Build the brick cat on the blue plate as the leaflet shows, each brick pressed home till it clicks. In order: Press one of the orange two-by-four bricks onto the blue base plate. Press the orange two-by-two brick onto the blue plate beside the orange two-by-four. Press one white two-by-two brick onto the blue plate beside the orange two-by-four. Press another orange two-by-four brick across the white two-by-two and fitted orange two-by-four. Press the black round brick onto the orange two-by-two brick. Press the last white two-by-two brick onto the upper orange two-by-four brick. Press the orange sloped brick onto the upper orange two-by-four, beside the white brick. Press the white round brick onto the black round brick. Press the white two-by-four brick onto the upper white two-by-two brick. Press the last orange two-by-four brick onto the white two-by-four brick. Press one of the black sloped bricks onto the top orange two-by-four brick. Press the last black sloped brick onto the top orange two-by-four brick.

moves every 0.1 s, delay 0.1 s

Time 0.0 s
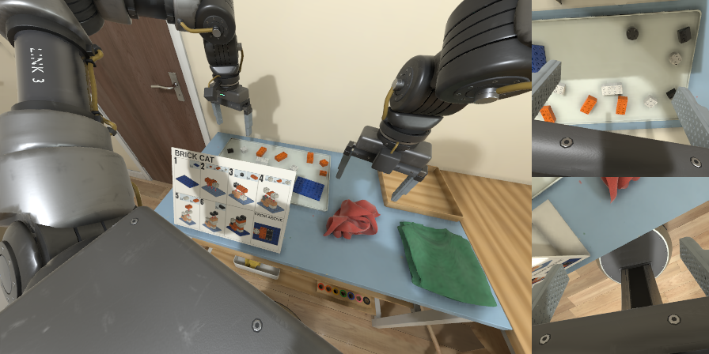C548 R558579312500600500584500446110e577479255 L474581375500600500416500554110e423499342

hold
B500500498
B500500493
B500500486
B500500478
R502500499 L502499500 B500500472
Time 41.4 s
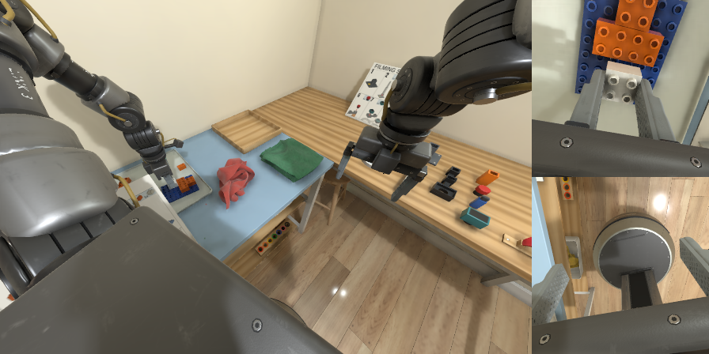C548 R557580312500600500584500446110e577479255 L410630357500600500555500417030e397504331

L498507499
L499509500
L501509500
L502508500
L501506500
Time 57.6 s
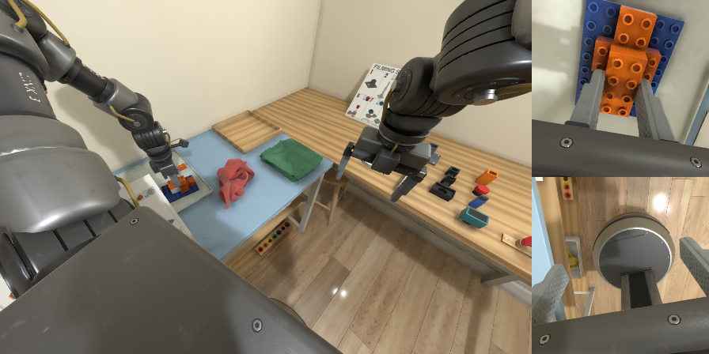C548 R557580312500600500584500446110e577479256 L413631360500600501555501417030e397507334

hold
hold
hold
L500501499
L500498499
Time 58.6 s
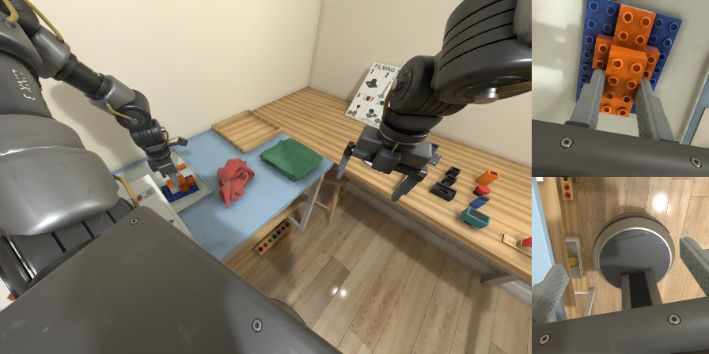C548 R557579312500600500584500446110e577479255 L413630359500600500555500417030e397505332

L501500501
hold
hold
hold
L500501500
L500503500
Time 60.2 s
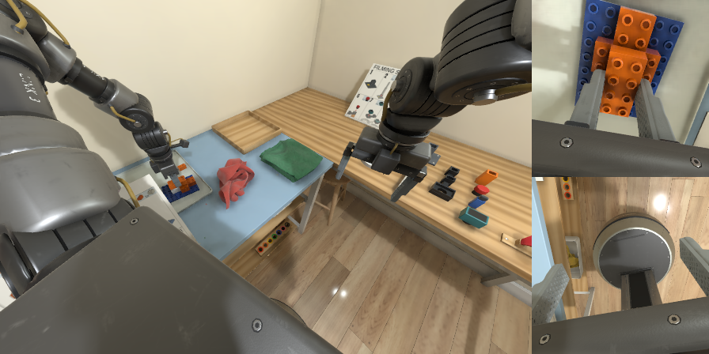C548 R557580313500600500584500446110e577479257 L413632361499600501555501417030e397508335

L500505499e502500501
L500504499
hold
hold
hold
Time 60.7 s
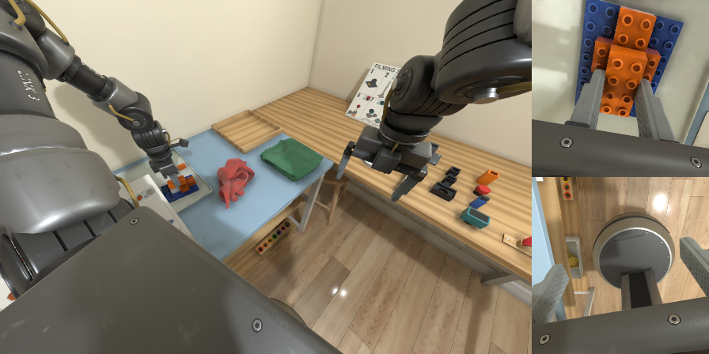C548 R557579312500600500584500446110e577479255 L414631360499600501555501417030e398506334

L499501499
L499499499
L500496499
L500494499
hold
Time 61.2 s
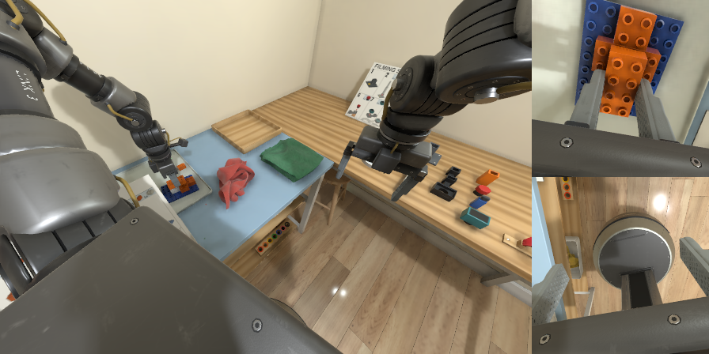C548 R558579312500600500584500446110e578479255 L414630359500600500555500417030e398505333

hold
hold
hold
hold
L502500500
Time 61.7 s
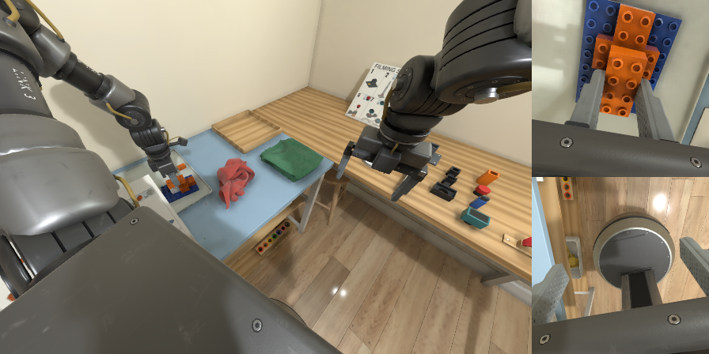C548 R558579312500600500584500446110e578479255 L414630359500600500555500417030e398505332

hold
hold
hold
hold
L501500499
L501502499
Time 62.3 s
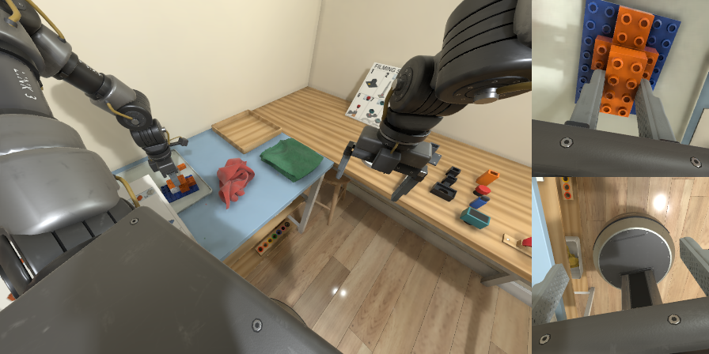C548 R558579312500600500584500446110e577479255 L414630360500600500555500417030e398505333

L500503500
L500503500
hold
hold
hold
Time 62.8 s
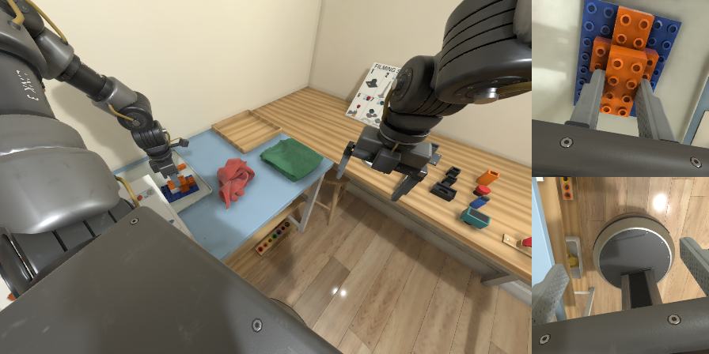C548 R557579312500600500584500446110e577479255 L414631359500600500555500417030e398506333

hold
L500501500
L500503500
L500503500
L500503500
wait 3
L500503501
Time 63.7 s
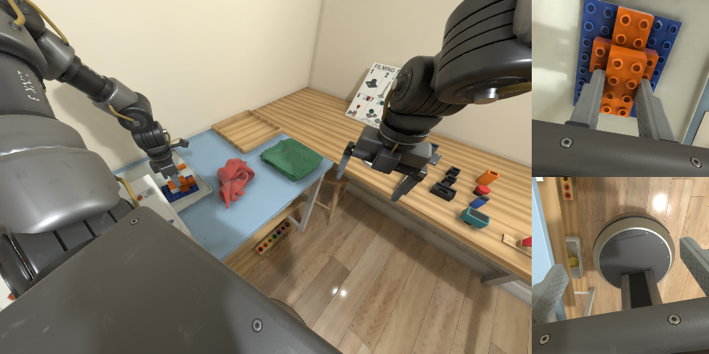C548 R557579312500600500584500446110e577479255 L414631360500600501555501417030e398507334

L501503501
L501503500
L501503499
hold
L500503499
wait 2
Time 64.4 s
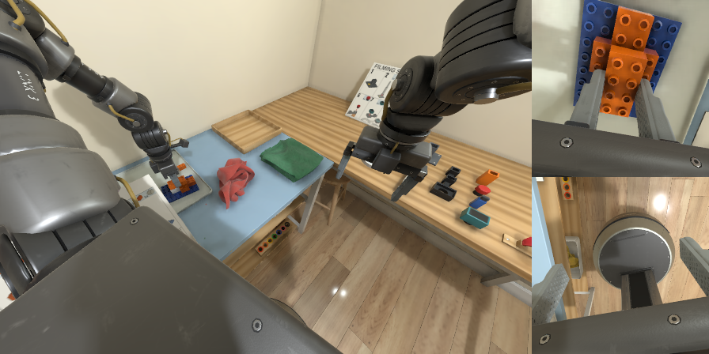C548 R557579312500600500584500446110e577479255 L414631360500600501555501417030e398506334

L499503500
hold
L499503501
hold
R499500501 L499503502
L500503502
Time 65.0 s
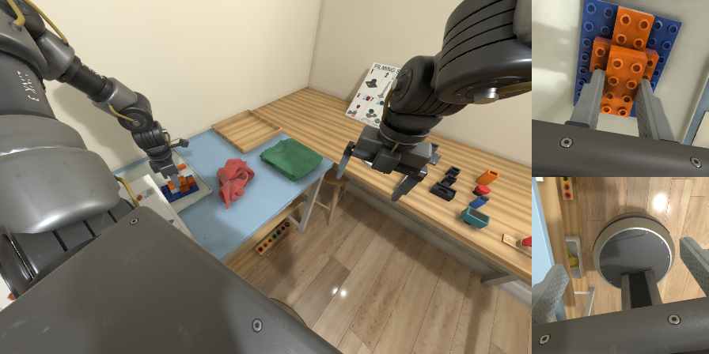C548 R557579312500600500584500446110e577479255 L414631360500600500555500417030e398507334

hold
L501503501
L503503501
L503503500
L502503499
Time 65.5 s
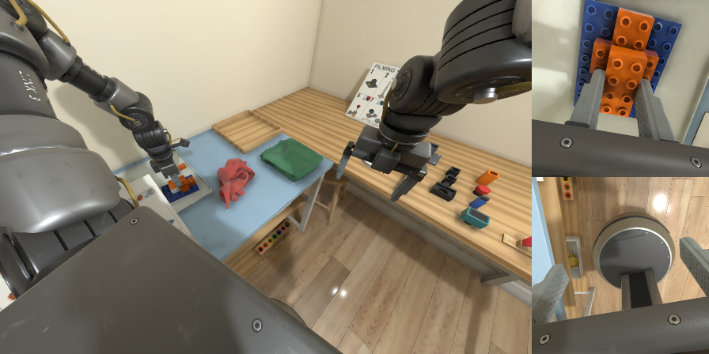C548 R557579313500600500584500446110e577479255 L415631360500600500555501417030e398507334

R501500500 L501503498
L501503497
L501503496
L500503495
L499503495
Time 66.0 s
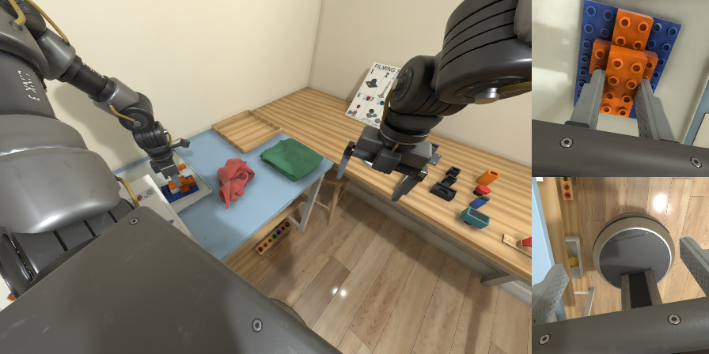C548 R558579312500600500584500446110e577479255 L415631359499600501555502416030e398506334

R499500500 L498503495
L497503495
L497503497
L496503499
L497503501
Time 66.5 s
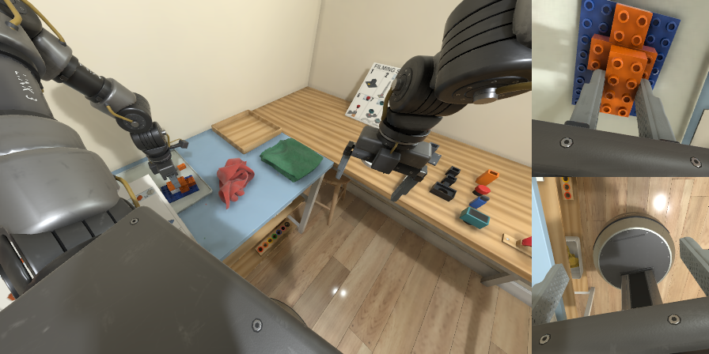C548 R557579312500600500584500446110e577479255 L414631359500600501555500417030e397506333

L497503503
L497504504
L498503504
L500503504
L501503503
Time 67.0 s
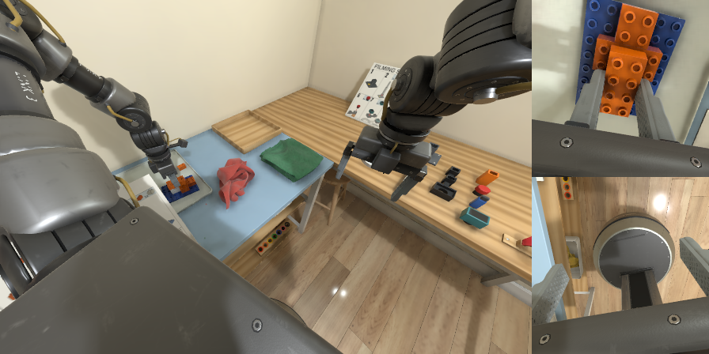C548 R557579312500600500584500446110e577479256 L413631360500600500555500417030e397507333

L502503503
hold
L502503502
L503503502
L503503502
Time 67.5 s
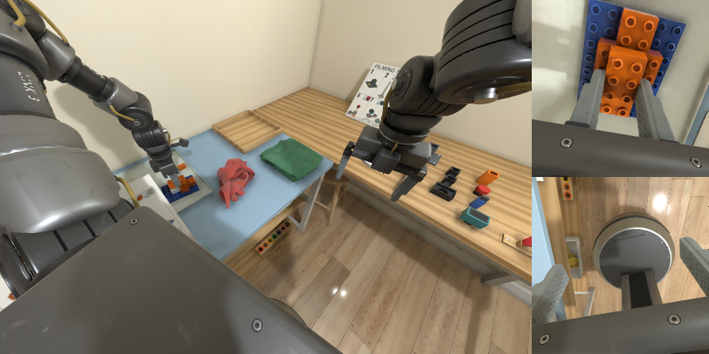C548 R557579312500600500584500446110e577479256 L414631361500600500555500417030e398507334

L503503501
L503503500
hold
L504503499
L505503499
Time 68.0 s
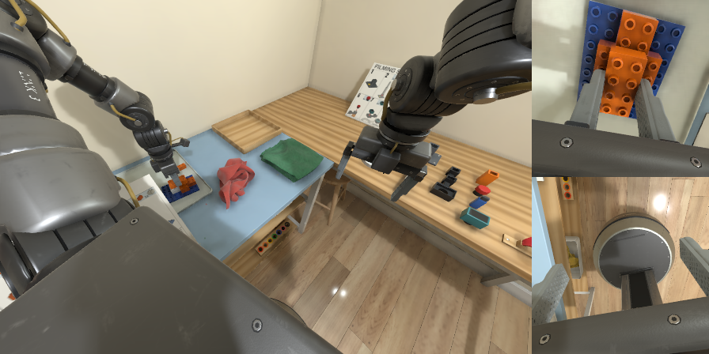C548 R557579312500600500584500446110e578479255 L415631361499600501556501417030e398507334

L505503498
L504502498
L503503498
R501500500 L502503498
hold
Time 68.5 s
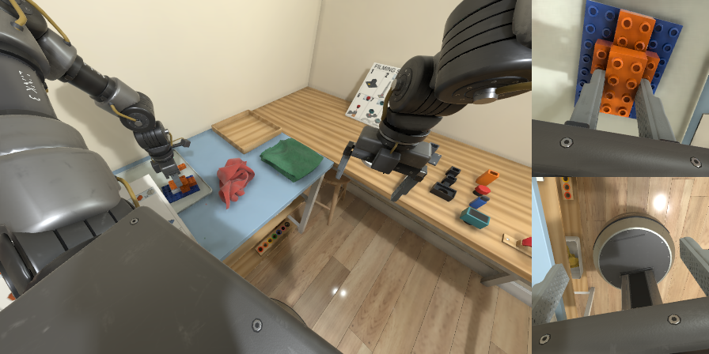C548 R557579312500600500584500446110e577479255 L415631360499600501556501417030e398507334

L501502498
R500500501 L499503497
L498503497
L498503496
L497503496
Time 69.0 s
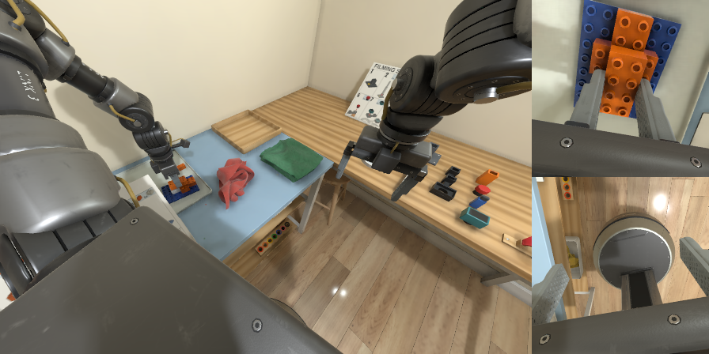C548 R557579312500600500584500446110e577479255 L415631359499600501555501416030e397507334

R499500500 L496503496
L496503496
L499502498
L500503500
L501503500
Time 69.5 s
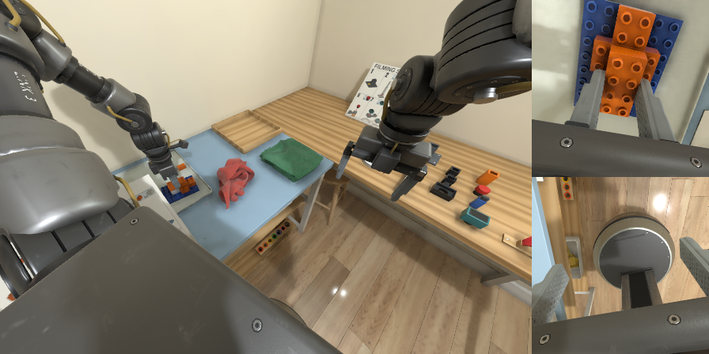C548 R557579313500600500584500446110e577479255 L414632359500600501555500417030e397507333

L501504500499501500500
hold
L501505500500501500500
R500501500
L500506501500500499500
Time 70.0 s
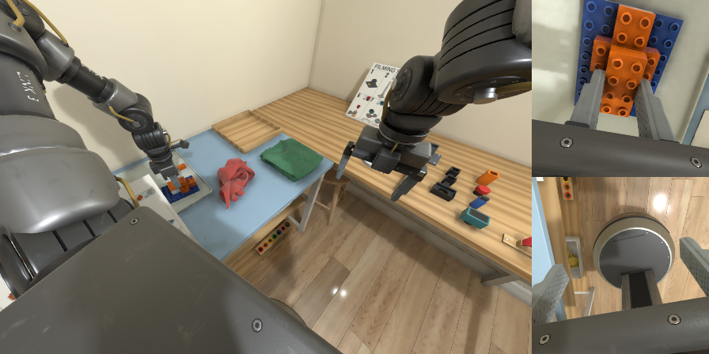C548 R557579312500600500584500446110e577479256 L414632359499600501555501416030e397507334

R500500501 L500506501499499499500
L500506501500498499500
hold
L499504503
hold
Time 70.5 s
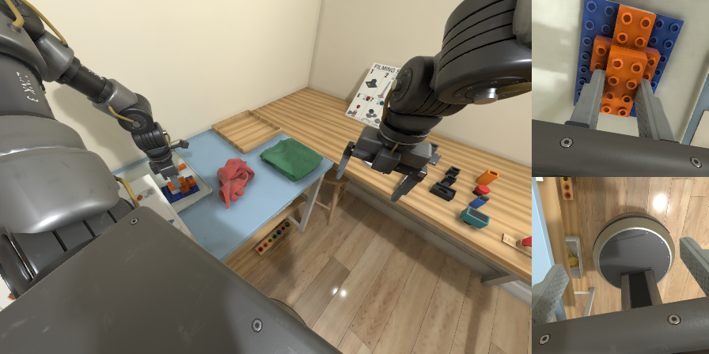C548 R557579312500600500584500446110e577479256 L414632359500600500556500417030e397507334

L498504504
L497503504500499500500
L497503505
L496503504
hold
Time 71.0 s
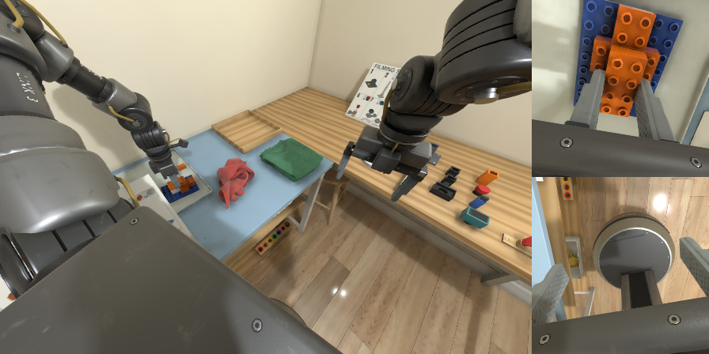C548 R557579312500600500584500446110e577479255 L413632360501600499556499417030e397507334

L497504503
hold
L498503504
hold
L498503504
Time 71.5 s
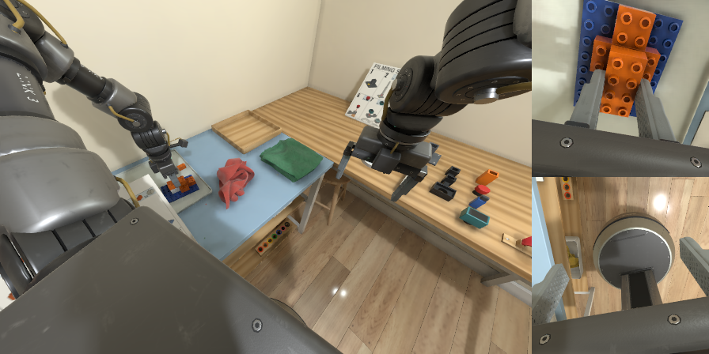C548 R557579312500600500584500446110e577479256 L413632360501600499556499417030e397508334

L500504504
L501503504
L502503504
L503503504
L505503503
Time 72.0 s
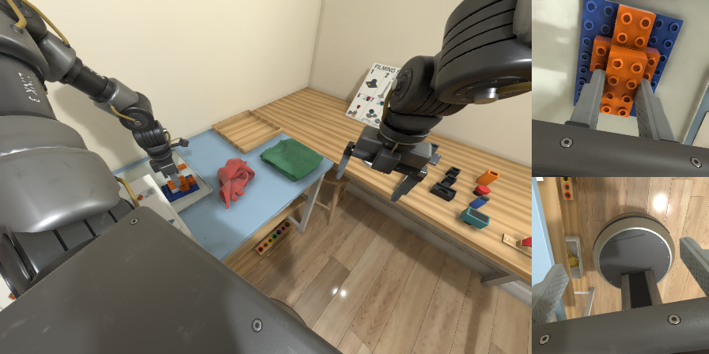C548 R557579312500600500584500446110e578479256 L414632361500600499556499417030e398508334

L505503503
L505503501
L505503500
L504503499
L503503497
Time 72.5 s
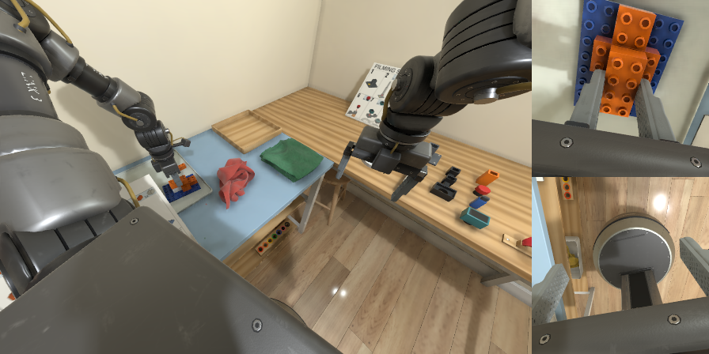C548 R557579312500600500584500446110e578479255 L415632361499600500556500417030e398507335

L503503496
L502503495
R500500500 L499503495
L498503494
L497503494
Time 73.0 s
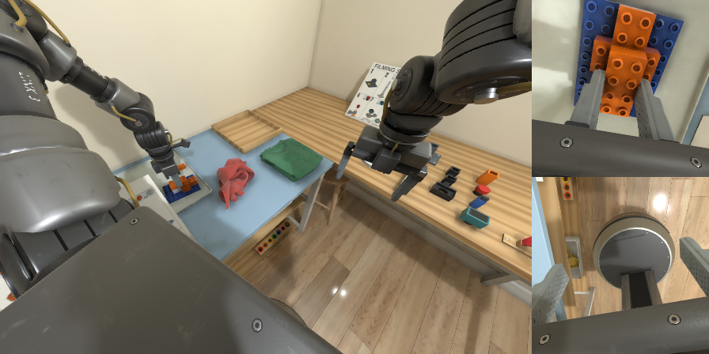C548 R557579312500600500584500446110e577479255 L415632359500600500556501417030e397507334

L496503496
L495503497
L495503499
L496503501500500500500
L496503501500501500500
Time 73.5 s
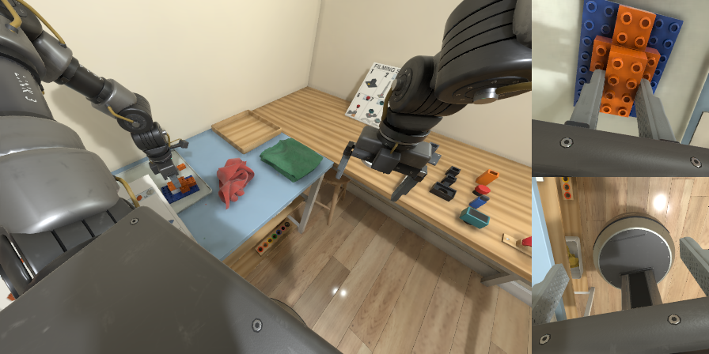C548 R557579312500600500584500446110e577479255 L414632359501600500556500417030e396507333

L496504502
L498504503500499501500
L498503503500497501500
L498503504
L499503504
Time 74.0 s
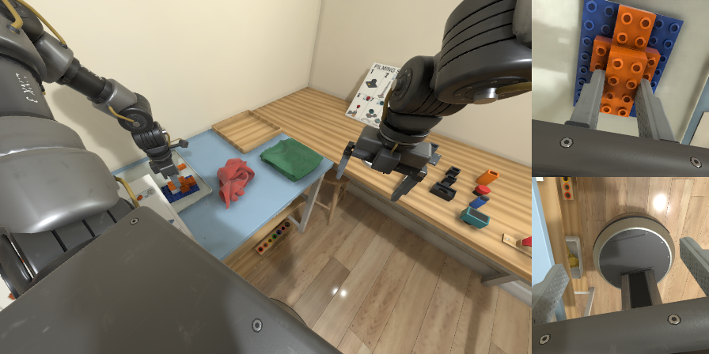C548 R557579312500600500584500446110e577479256 L414632360501600499557499418030e396508334

L499503504501500501500
L500503503
L500503504
L501503504501502500500
L502503503501503500500
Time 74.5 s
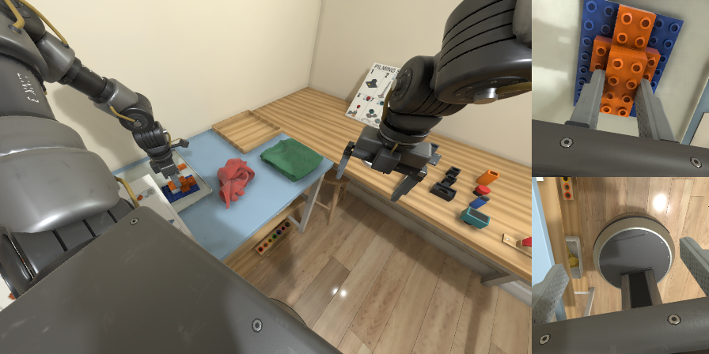C548 R557579313500600500584500446110e577479256 L414632360500600499556500417030e397508334

L502503502501501500500
L502503502500498500500
L502503501500497500500
L502503500
hold
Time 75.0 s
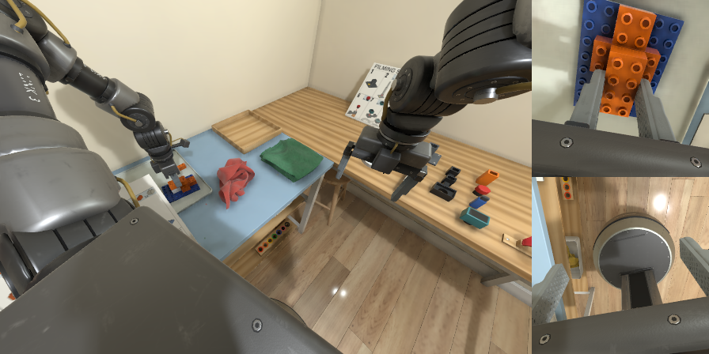C548 R557579312500600500584500446110e577479255 L414632360499600500557500418030e397508334

L500503500500500499500
L500503499
hold
L499502499500502499500
L498503499500503499500
L499503499500501500500
L499503500500499500500
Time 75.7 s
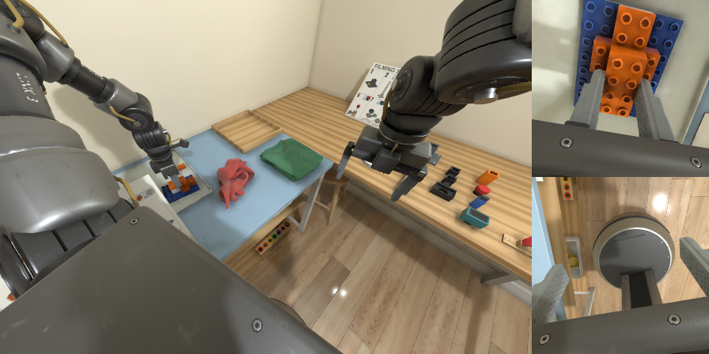C548 R557579312500600500584500446110e577479255 L414632360500600500556500417030e396508334

L498503500
L498503500500498500500
L499503500500497500500
L499503500500498500500
L499503499500499500500
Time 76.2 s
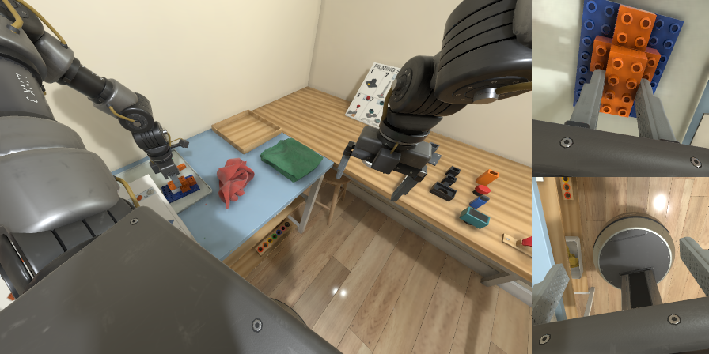C548 R557579312500600500584500446110e577479255 L414632360500600500557500418030e396508334

hold
L500503499
R500500500 L500503498
L499503497500500500500
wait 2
L499503496499501500500
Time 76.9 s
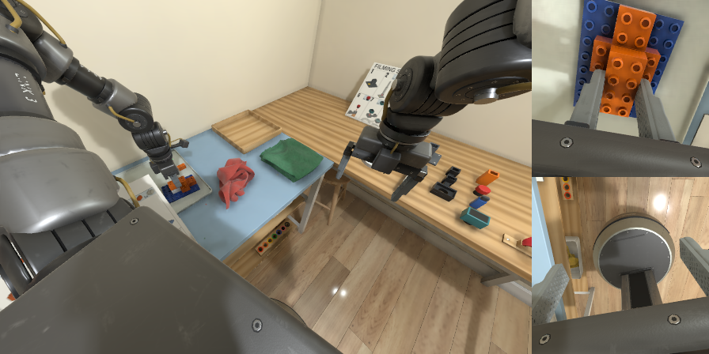C548 R557580312500600500584500446110e577479255 L414632359500600501557501418030e396508333

L498503496499503500500
L497503497499501500500
R499500500 L496503498499498500500
L497503499499496500500
L497503500
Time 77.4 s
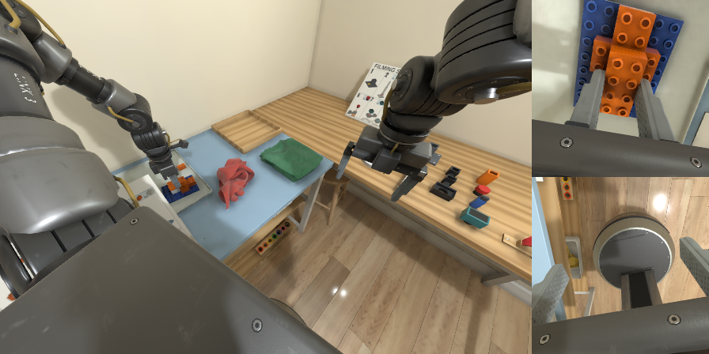C548 R557580312500600500584500446110e577479255 L414632359500600500556500417030e395508333

L497504501
L498503502
L499503503
R500500501 L500503503
L500503504
